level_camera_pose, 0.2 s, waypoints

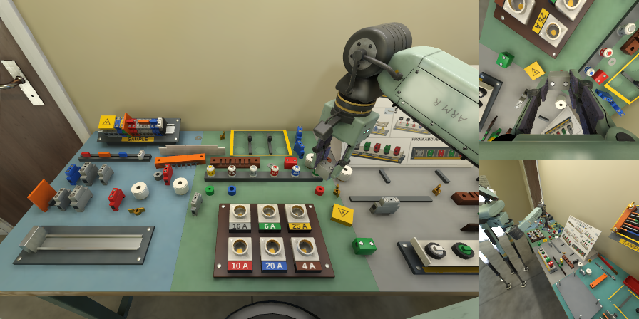R 205 346 349, -1 100 1, -57 -1 82, 35. Base. Camera 484, 0 69 73, 100 0 0
R551587337499600501443499582035 B500500500

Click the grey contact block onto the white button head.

R575587319499600500468500595025
